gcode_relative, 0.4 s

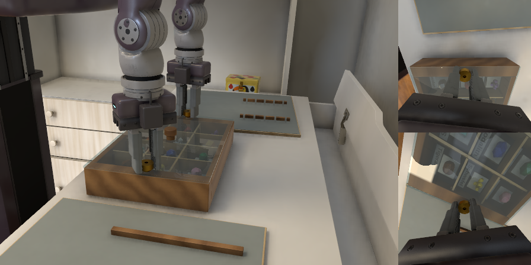R 313 -207 77, 1 -1 -100, 79 61 0, 23. L 313 92 77, 0 0 -100, 98 -19 0, 23. Base. Camera 519 -747 361, -19 91 -37, 98 22 2

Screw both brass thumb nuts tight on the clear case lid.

T1 G91 G1 X0.3 Y-0.8 Z0.1 A0.0 B0.0 C-0.2 S46.1
T2 G91 G1 X0.1 Y-0.1 Z-0.3 A0.0 B0.0 C-0.4 S47.6
